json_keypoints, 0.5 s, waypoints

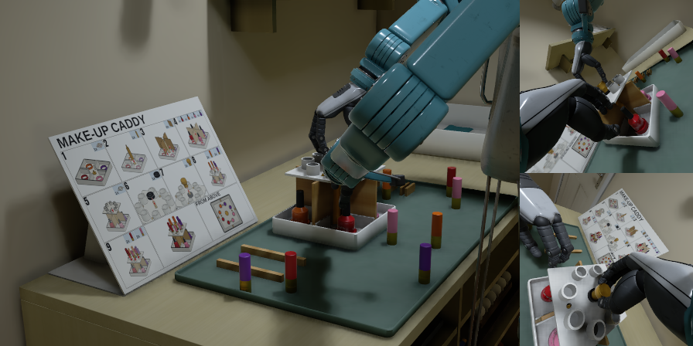R 456 2 174, 0 0 -100, 82 58 0, 19, tips 7 29 123, 25 61 125, 6 64 125. L 388 110 127, 29 -41 -86, -49 71 -50, 32, tips 15 -23 124, 24 -70 125, 6 -70 125. Base. Camera -208 1301 562, 52 -80 -28, -84 -54 -2
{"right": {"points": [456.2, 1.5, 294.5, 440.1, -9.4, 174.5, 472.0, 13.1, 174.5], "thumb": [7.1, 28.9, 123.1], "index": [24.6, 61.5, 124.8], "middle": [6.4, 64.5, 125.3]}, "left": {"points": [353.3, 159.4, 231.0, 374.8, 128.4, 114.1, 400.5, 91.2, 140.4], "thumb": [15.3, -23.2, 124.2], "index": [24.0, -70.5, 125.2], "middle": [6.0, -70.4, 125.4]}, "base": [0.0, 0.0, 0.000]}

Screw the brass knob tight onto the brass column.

{"right": {"points": [455.7, -0.6, 294.5, 445.3, -5.6, 174.4, 467.2, 5.1, 174.5], "thumb": [22.7, 56.0, 114.0], "index": [21.6, 50.2, 119.9], "middle": [5.4, 48.5, 118.3]}, "left": {"points": [353.3, 159.0, 231.1, 374.6, 128.5, 113.9, 400.8, 90.4, 140.8], "thumb": [15.5, -23.2, 124.5], "index": [23.9, -72.0, 125.6], "middle": [6.0, -70.6, 125.5]}, "base": [-0.7, 0.1, 0.000]}
